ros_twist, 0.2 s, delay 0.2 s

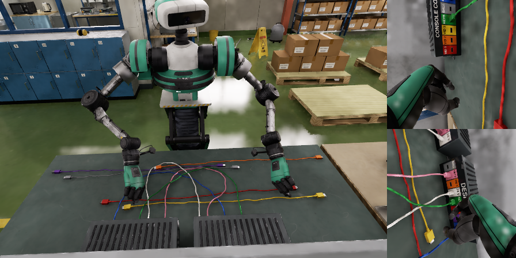R 549 -219 78, 26 -38 -89, 81 58 -1, 9, tips 16 30 124, 15 64 125, 7 43 74, -10 40 66, -22 39 59. L 547 414 79, 38 60 -70, -84 54 1, 9, tips 15 -30 124, 15 -64 126, 6 -43 74, -10 -40 66, -21 -39 60. Base. Camera 1079 38 795, -81 0 -59, 2 100 -3

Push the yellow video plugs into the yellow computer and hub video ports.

right_twist: {linear: {x: -0.019, y: -0.022, z: -0.025}, angular: {x: -0.32, y: -0.15, z: -0.60}}
right_gripper: {position: 0.009}
right_thumb: {thumb_x: 0.000, thumb_y: 0.000, thumb_z: 0.000}
right_index: {index_x: 0.000, index_y: 0.000, index_z: 0.000}
right_middle: {middle_x: 0.000, middle_y: 0.000, middle_z: 0.000}
right_ring: {ring_x: 0.000, ring_y: 0.000, ring_z: 0.000}
right_little: {little_x: 0.000, little_y: 0.000, little_z: 0.000}
left_twist: {linear: {x: -0.026, y: 0.150, z: -0.023}, angular: {x: 0.02, y: 0.03, z: 0.71}}
left_gripper: {position: 0.009}
left_thumb: {thumb_x: 0.000, thumb_y: 0.000, thumb_z: 0.000}
left_index: {index_x: 0.000, index_y: 0.000, index_z: 0.000}
left_middle: {middle_x: 0.000, middle_y: 0.000, middle_z: 0.000}
left_ring: {ring_x: 0.000, ring_y: 0.000, ring_z: 0.000}
left_little: {little_x: 0.000, little_y: 0.000, little_z: 0.000}
cmd_vel: {linear: {x: 0.000, y: 0.000}, angular: {z: 0.00}}
